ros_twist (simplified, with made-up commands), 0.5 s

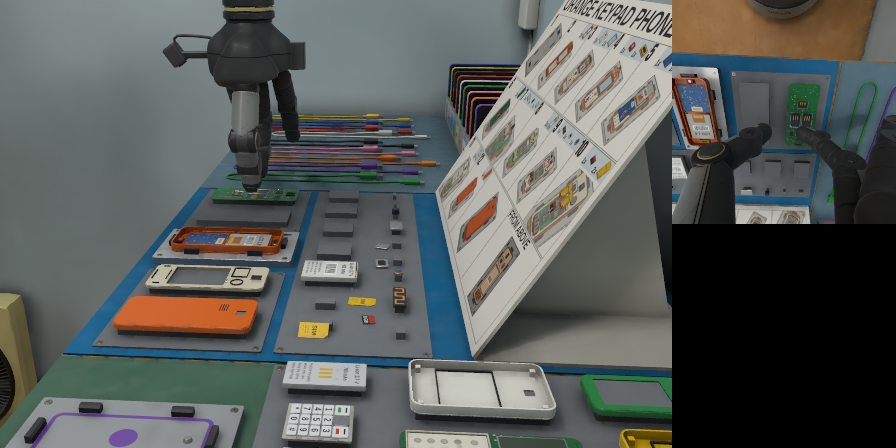R 705 48 55, 1 0 -100, 0 100 0, 32, tips 0 -29 176, 30 124 158, 0 26 178, -30 124 157. Camera 866 -775 293, -7 93 -35, 100 7 0

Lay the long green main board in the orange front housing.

twist: {linear: {x: -0.008, y: 0.047, z: -0.002}, angular: {x: 0.00, y: 0.00, z: 0.00}}
gripper: {position: 0.032}
thumb: {thumb_x: 0.000, thumb_y: 0.000, thumb_z: 0.000}
index: {index_x: 0.000, index_y: 0.000, index_z: 0.000}
middle: {middle_x: 0.000, middle_y: 0.000, middle_z: 0.000}
ring: {ring_x: 0.000, ring_y: 0.000, ring_z: 0.000}
